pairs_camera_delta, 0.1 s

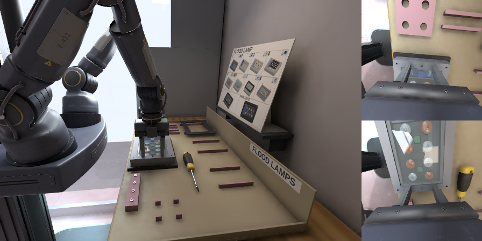R -99 115 641, -2 95 30, 99 -2 15, 55. L -129 57 829, -2 95 30, 99 -3 15, 55. Base. Camera 365, 2 -95 -30

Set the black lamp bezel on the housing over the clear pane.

R: position x=+0 y=-3 z=-3 | L: position x=+1 y=-4 z=-1 | base forward=+0 left=+0 turn_left=+0.0
